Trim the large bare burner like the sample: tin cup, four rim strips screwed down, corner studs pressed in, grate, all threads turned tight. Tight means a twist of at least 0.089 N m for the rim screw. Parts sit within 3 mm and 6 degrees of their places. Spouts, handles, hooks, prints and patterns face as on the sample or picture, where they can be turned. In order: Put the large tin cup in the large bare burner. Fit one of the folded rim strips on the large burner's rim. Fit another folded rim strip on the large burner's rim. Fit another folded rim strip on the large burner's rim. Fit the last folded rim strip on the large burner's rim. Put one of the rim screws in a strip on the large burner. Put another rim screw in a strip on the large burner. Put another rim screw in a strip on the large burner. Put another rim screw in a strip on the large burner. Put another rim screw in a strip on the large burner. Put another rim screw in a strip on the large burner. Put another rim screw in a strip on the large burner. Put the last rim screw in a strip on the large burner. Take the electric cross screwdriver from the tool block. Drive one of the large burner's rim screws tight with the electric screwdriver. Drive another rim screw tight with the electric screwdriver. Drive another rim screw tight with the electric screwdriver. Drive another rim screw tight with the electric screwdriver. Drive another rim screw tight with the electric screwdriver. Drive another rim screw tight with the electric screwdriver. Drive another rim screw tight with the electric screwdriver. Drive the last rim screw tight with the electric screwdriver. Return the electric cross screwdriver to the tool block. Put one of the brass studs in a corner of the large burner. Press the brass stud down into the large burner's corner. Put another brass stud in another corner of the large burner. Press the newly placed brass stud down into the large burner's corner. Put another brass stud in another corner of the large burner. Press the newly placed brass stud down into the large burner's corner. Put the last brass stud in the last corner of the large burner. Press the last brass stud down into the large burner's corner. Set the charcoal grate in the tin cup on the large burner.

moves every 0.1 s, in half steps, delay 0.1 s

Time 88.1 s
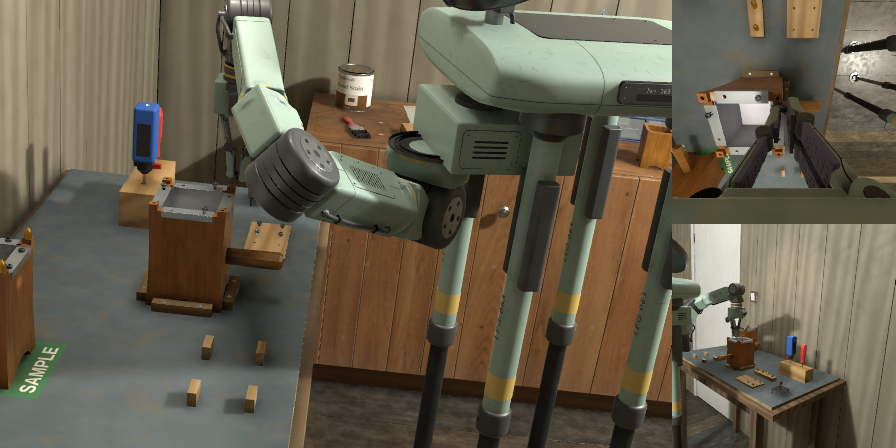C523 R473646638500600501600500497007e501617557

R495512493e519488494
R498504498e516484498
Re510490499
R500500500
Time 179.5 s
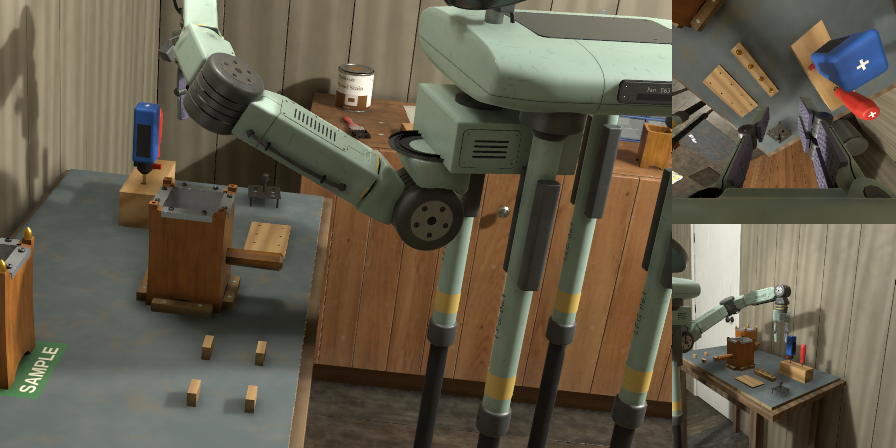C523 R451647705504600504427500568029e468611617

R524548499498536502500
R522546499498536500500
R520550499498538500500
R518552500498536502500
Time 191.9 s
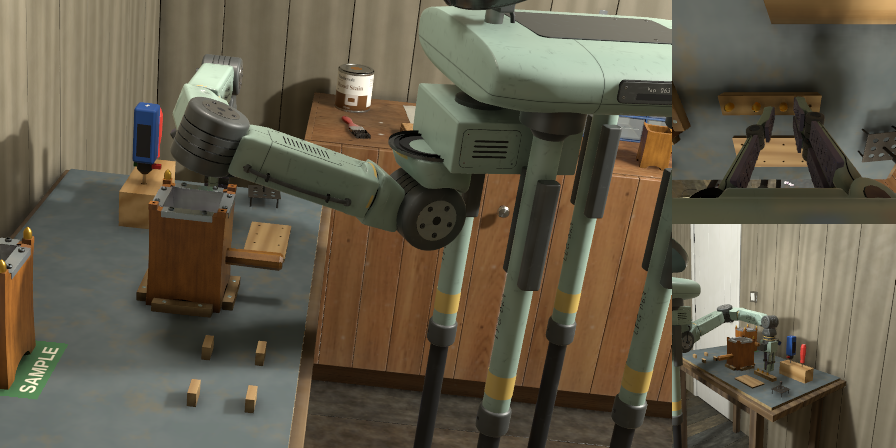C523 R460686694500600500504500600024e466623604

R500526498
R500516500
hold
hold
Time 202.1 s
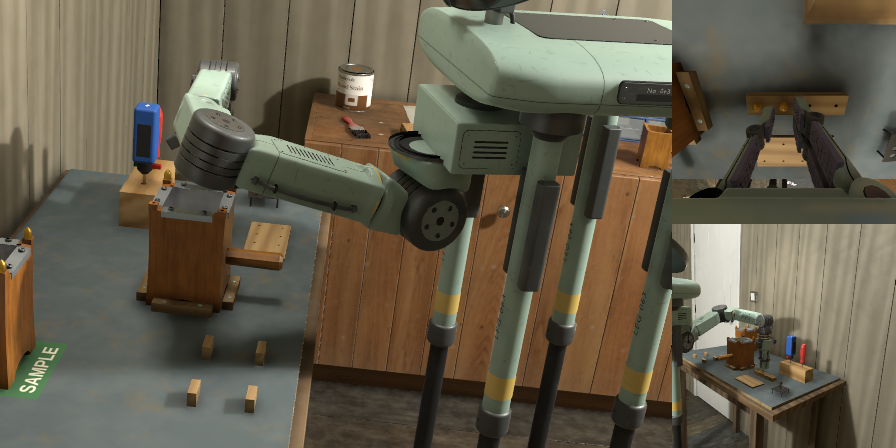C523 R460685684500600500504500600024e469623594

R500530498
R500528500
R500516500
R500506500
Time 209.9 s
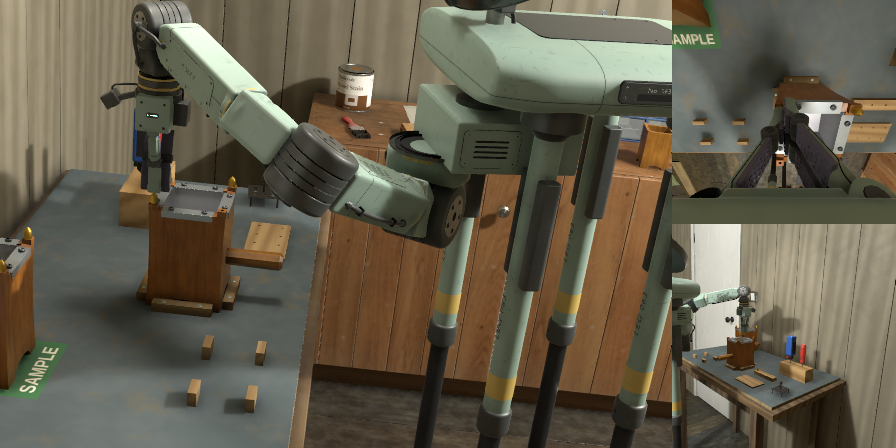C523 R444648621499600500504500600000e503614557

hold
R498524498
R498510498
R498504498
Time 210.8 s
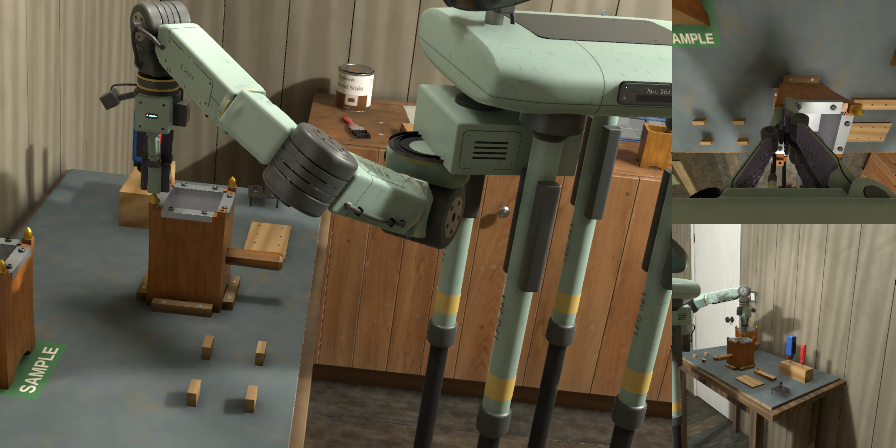C523 R444648621500600500504500600000e503614558

R501480506
R511482537
R521492572
R528498593
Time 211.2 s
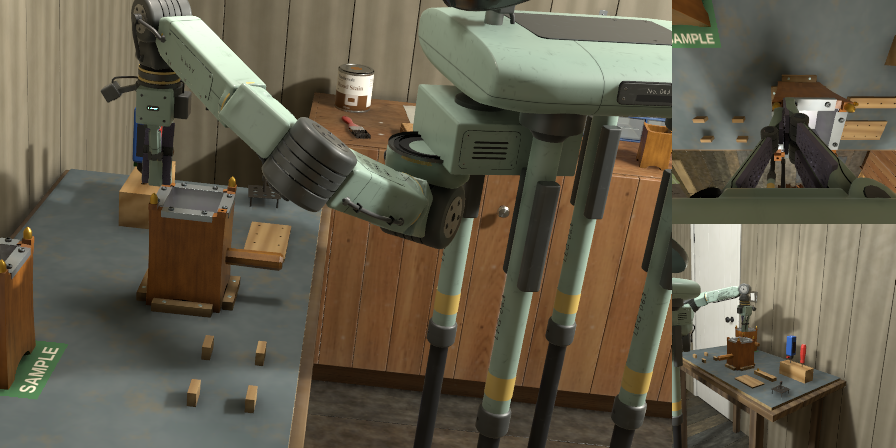C523 R446645626500600500504500600000e501610561

R529500601
R531502603e456482550
R529506601500500500524e442506552
R528524595e442516550
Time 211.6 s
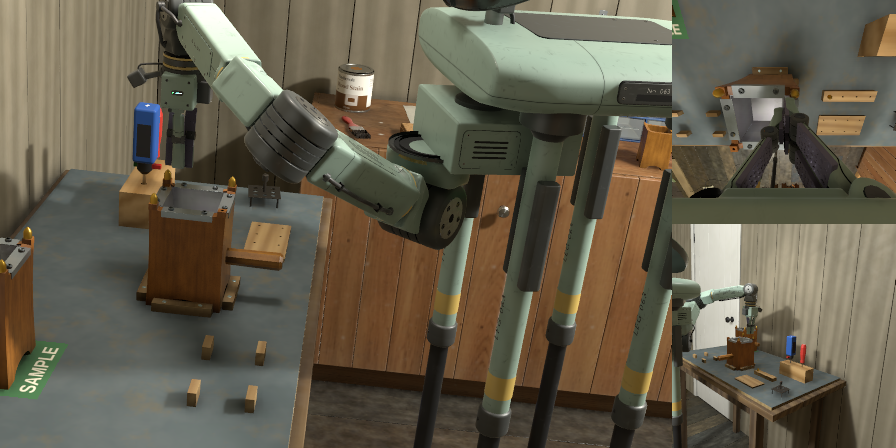C523 R452645647500600499504501600000e491607572

R525544586
R519568568e462520533
R515588551e452554522
R514600545e452564518
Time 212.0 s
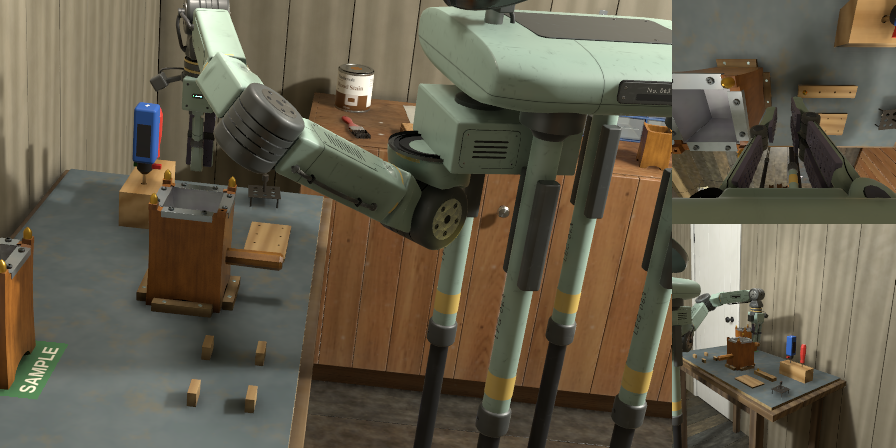C523 R457656664500600499504501600024e481613580

R512598545e462550521
R511592539
R510586529
R506564515
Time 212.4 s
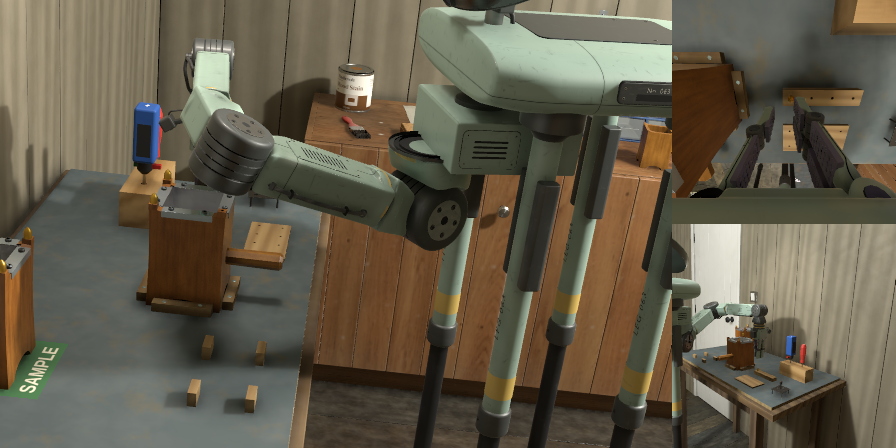C523 R459677673500600499504501600024e474622585

R503540508502500500500
R500518502
hold
hold
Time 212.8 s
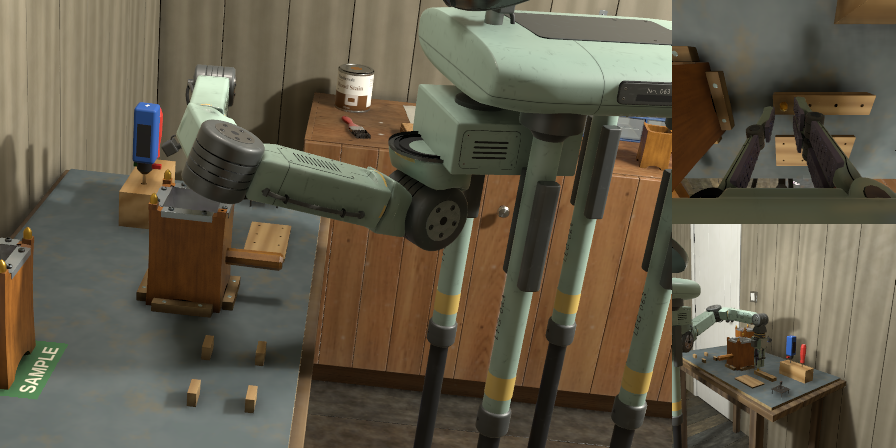C523 R460685674500600500504500600024e473624585

hold
R500500500
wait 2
R500512500
R500524500
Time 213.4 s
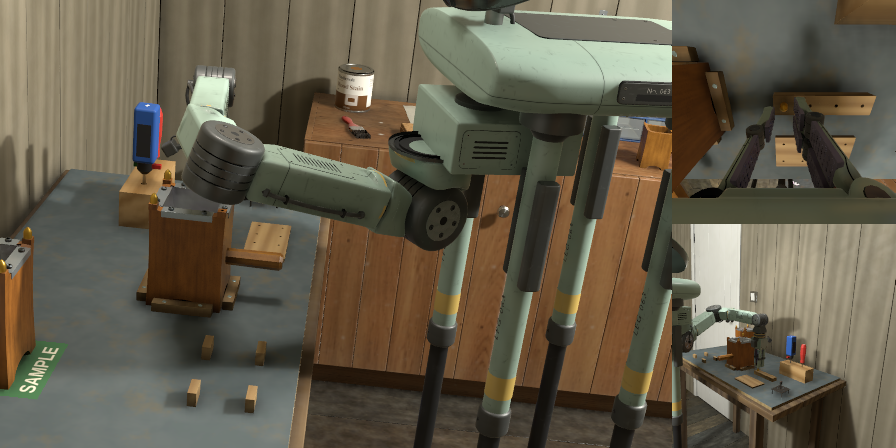C523 R460685674500600500504500600024e473625585

R500530500
R500528498
R500516498
hold
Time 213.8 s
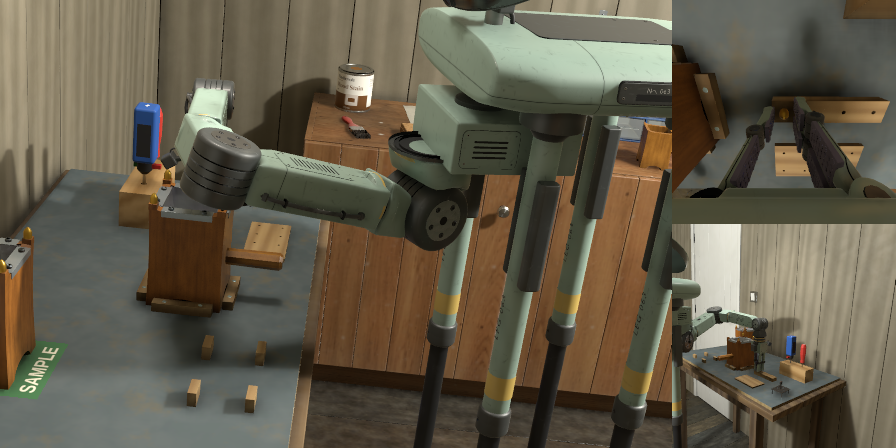C523 R459691674500600500504500600024e472627585

R502500500
R502500500500500500476
R500500500
hold
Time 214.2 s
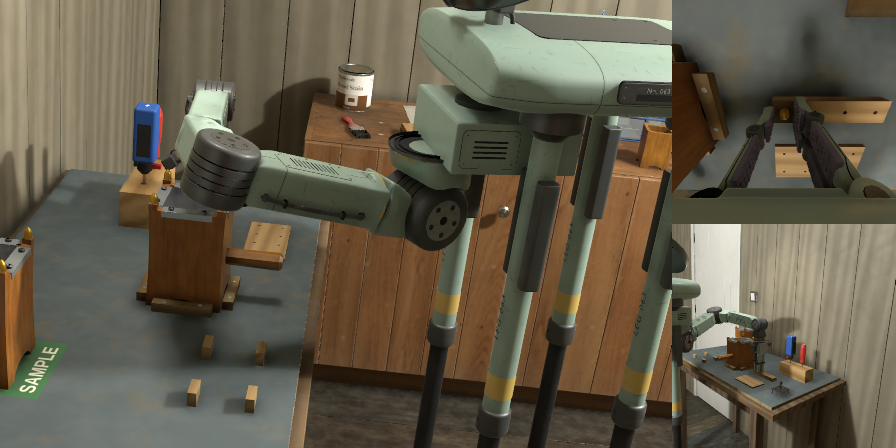C523 R460691674500600500504500600020e472627585

hold
hold
hold
hold
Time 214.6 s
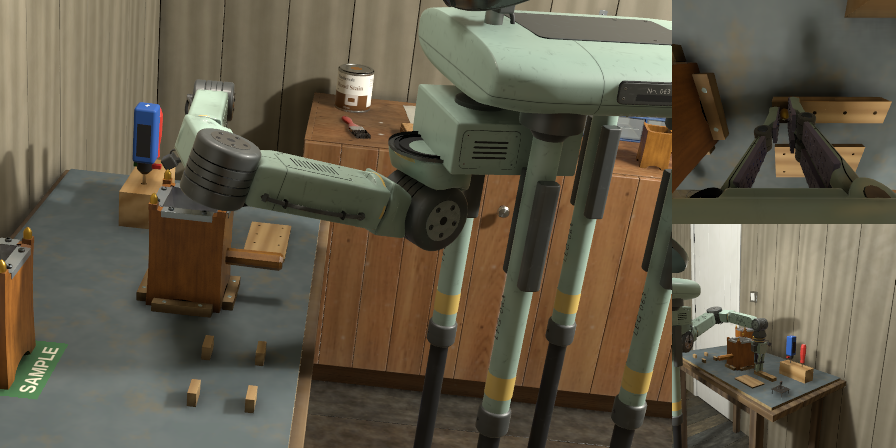C523 R460691674500600500504500600009e472627585

hold
hold
hold
R500488500
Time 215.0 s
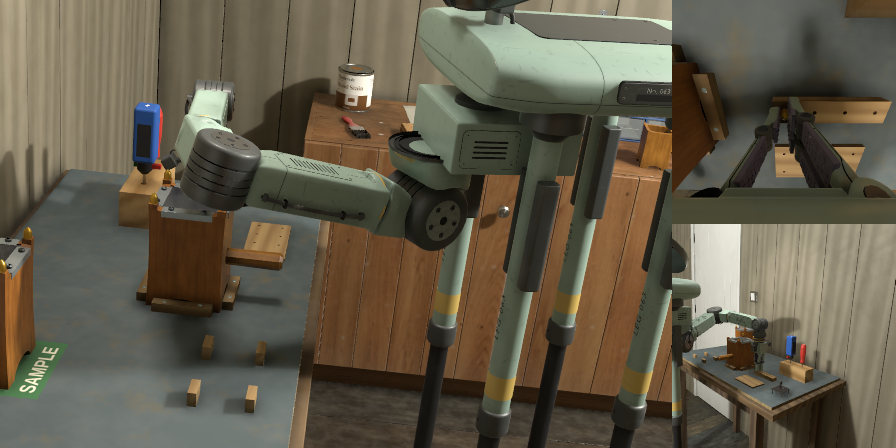C523 R460691674500600500504500600008e472627585

R500472500
R501446496
R502424488
R503410479
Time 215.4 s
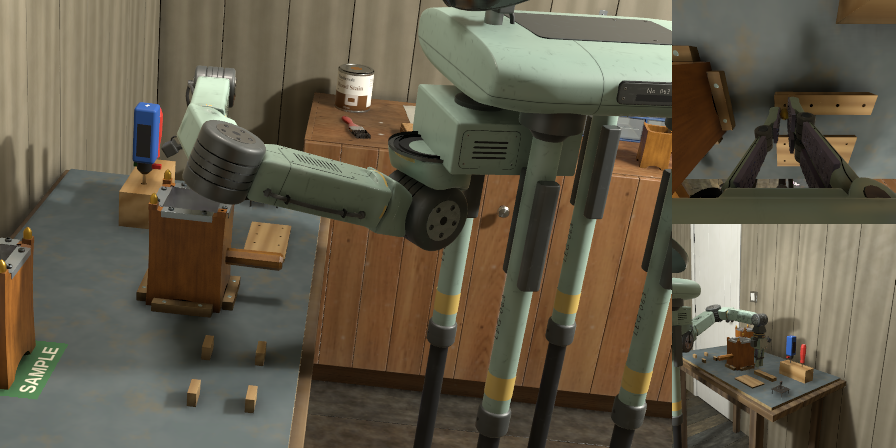C523 R460680673500600500504500600008e475622584

R504402471e526466481
R507402463e527470476
R509404461
R509404459
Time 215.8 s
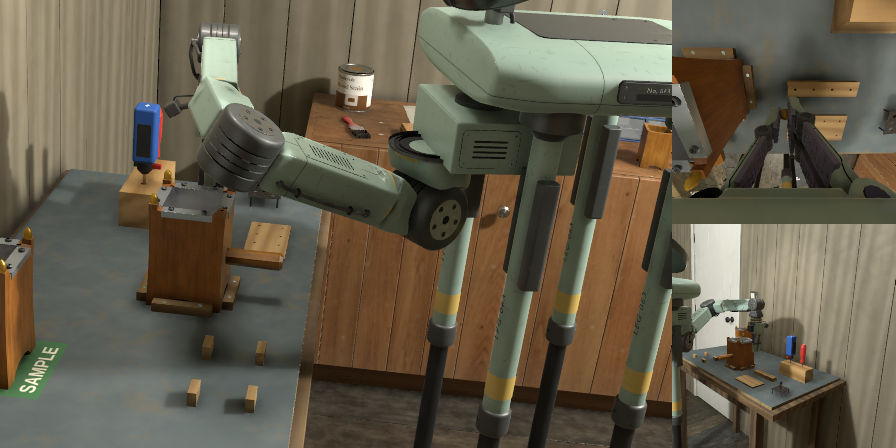C523 R461659666500600501504499600008e481614579

R508412455
R512430438
R516456419
R518480405e548524433
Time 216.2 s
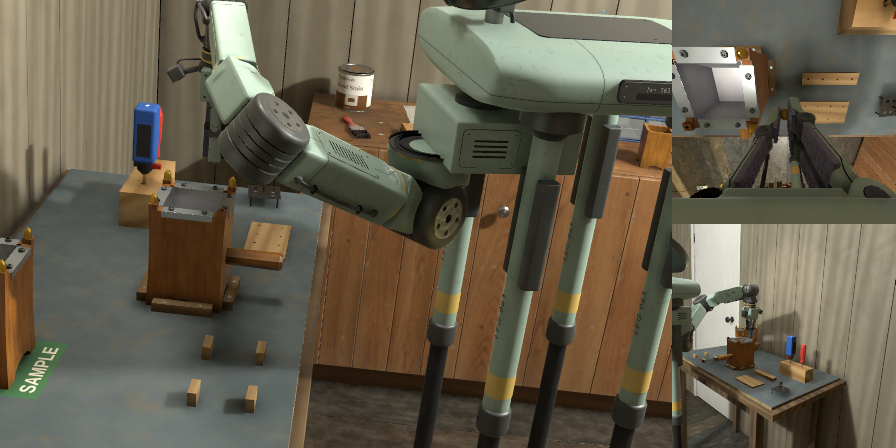C523 R464644653499600501504500600008e490611570

R519496399e555532428
R521504395e581514427
R521506397e592506432
R518508405e594500444
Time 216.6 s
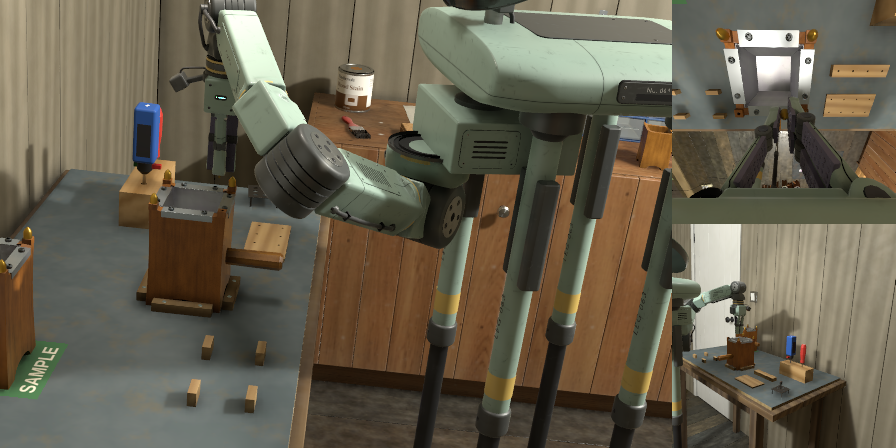C523 R469644631500600501504499600008e506615555

R516514417e583508453
R513516442e559508470
R506516469e536502483
R501510490e522488495
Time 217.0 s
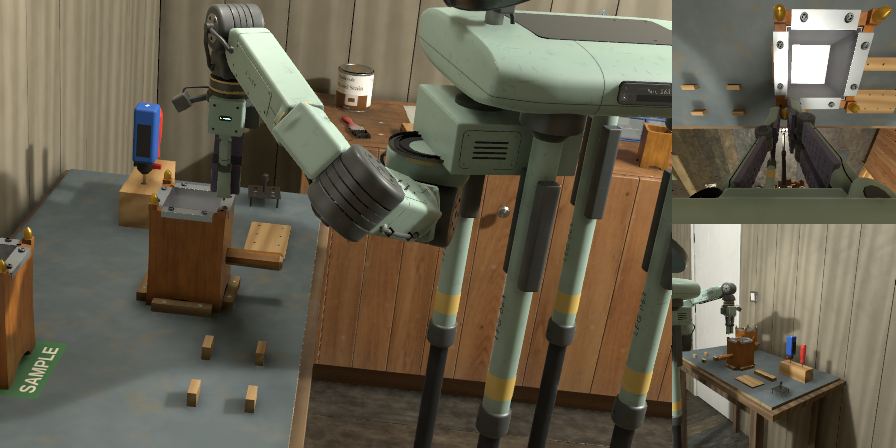C523 R471647618500600500504500600008e520616548

Re516484500
hold
R500500498
hold
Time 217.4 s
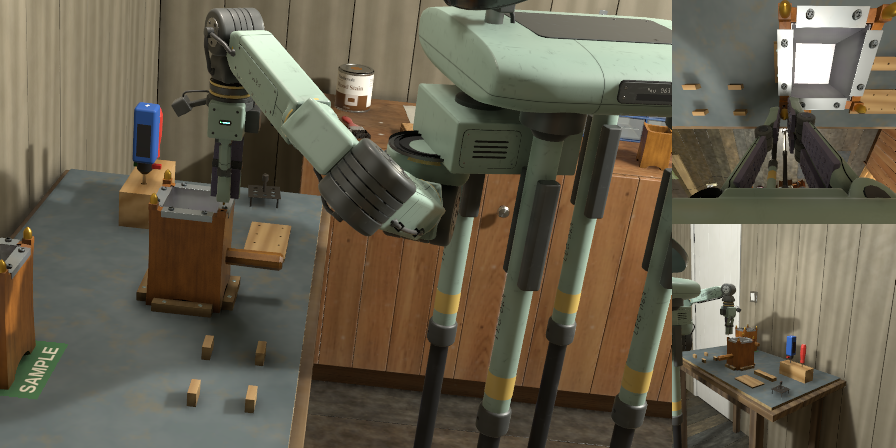C523 R471647618500600500504500600008e522614548

R500500500
hold
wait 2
R500506500
R498512500
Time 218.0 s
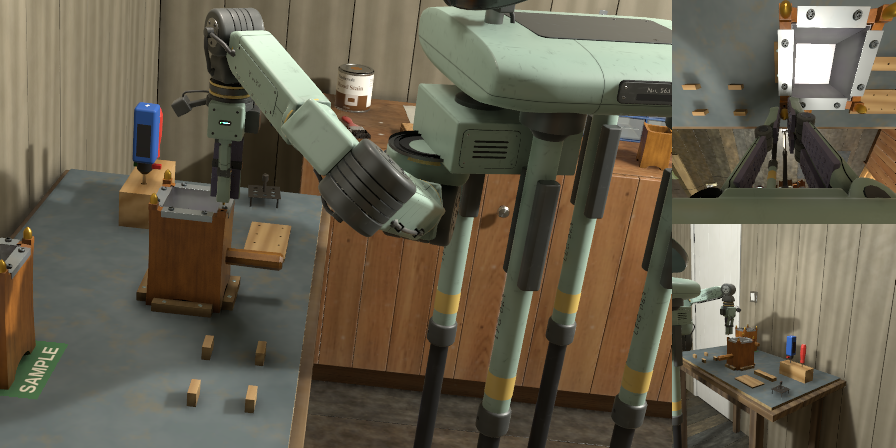C523 R471648618500600500504500600008e522615548

R498512500
R498510500
R500510500
R500512500
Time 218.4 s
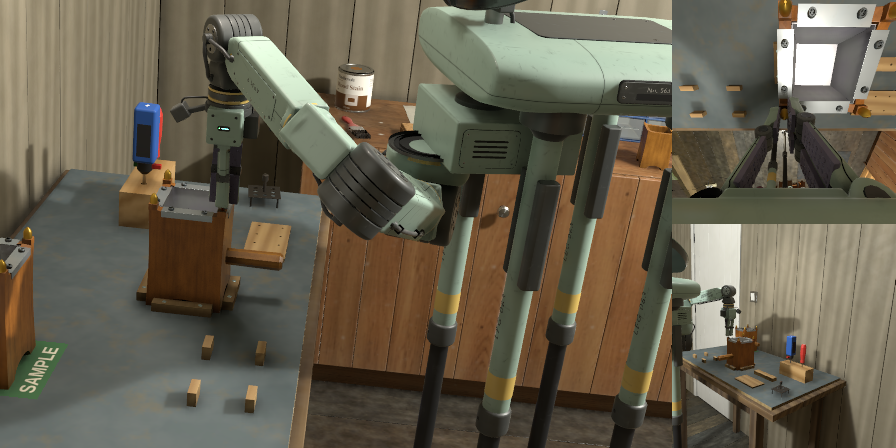C523 R471650618500600500504500600008e521616548

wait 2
R500500500
hold
R500500500500500500510
R500500500500500500507
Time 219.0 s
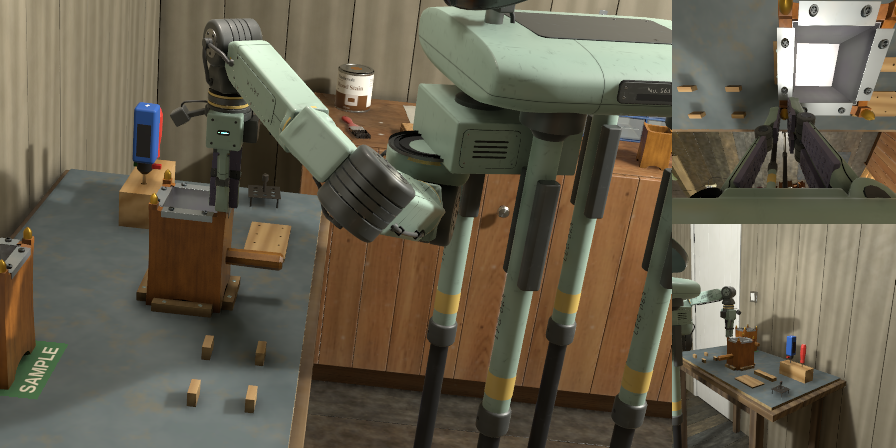C523 R471651618500600500504500600008e521616547

hold
hold
R500498500
R500490500
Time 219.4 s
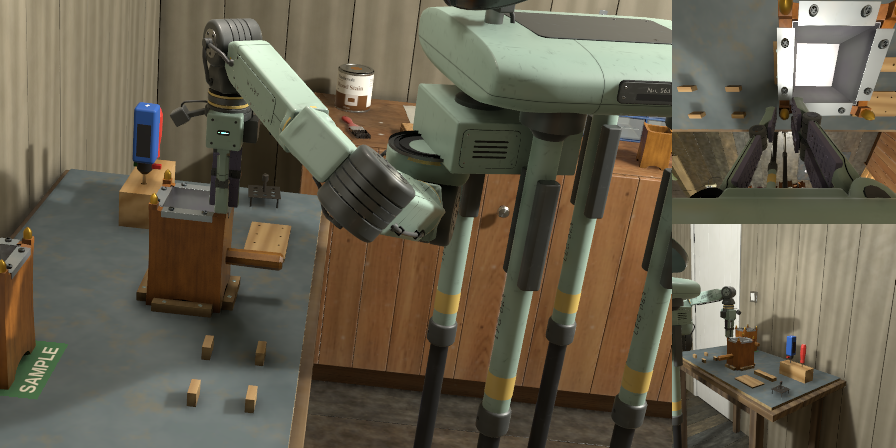C523 R471651618500600500504500600019e521616547

R500480500
R501482506
R502490512
R499494510
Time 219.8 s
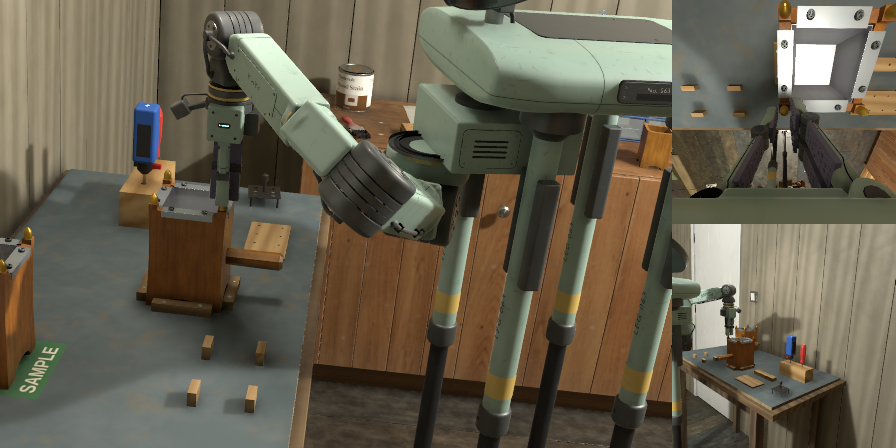C523 R471648619500600500504500600016e521614549

hold
R500500500
R502502500500500500484
hold
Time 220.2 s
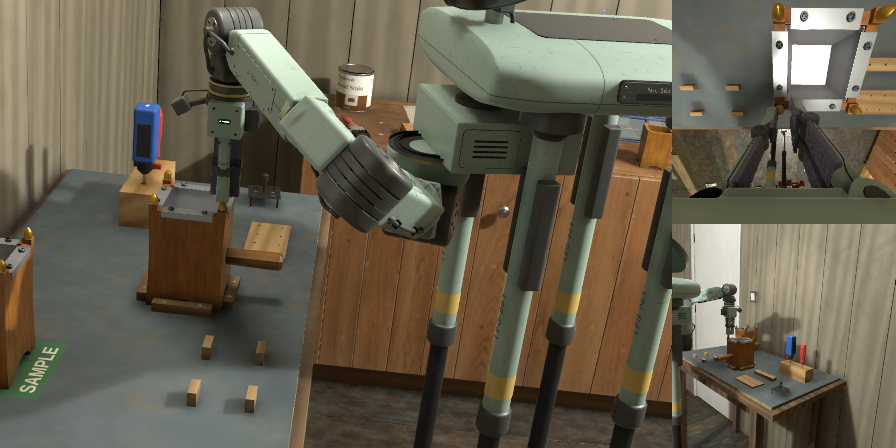C523 R471647619500600500504500600016e521614549

R500500500
hold
hold
hold
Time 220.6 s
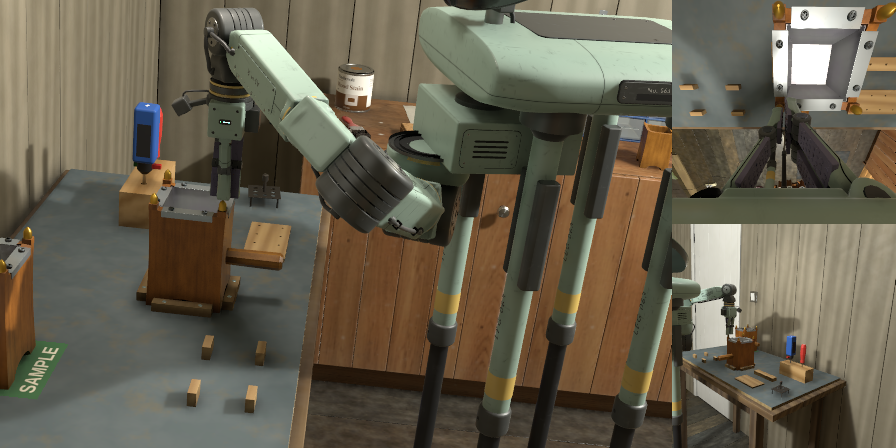C523 R471647619500600500504500600000e521614549

hold
R500504500
R500510500
R500514500
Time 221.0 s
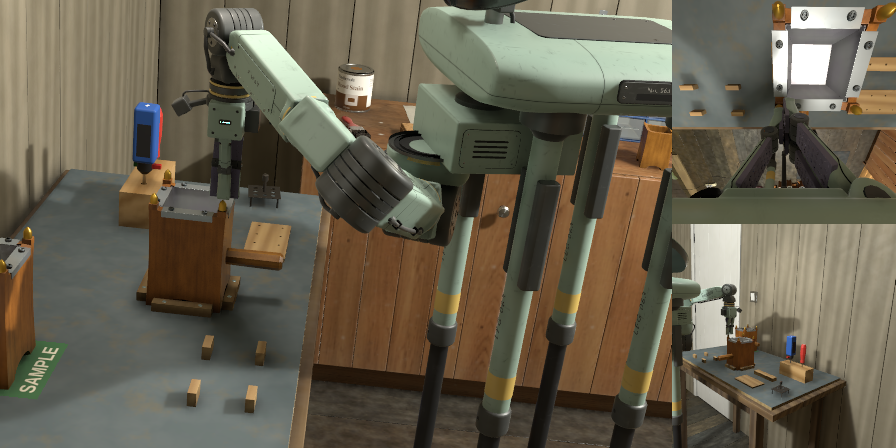C523 R471648620500600500504500600000e521614549

R500520500
R500526500
R500530500
R500530500
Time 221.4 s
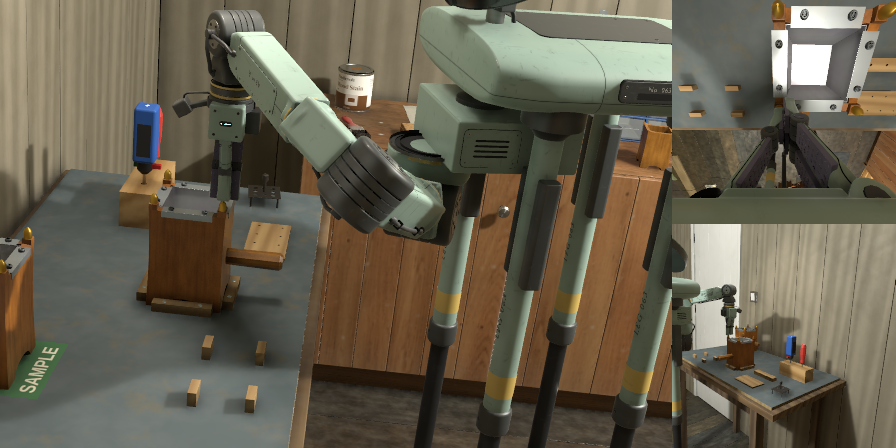C523 R471648620499600500503500600000e521614549

R500528500
R500518500
R500506500
R500504500
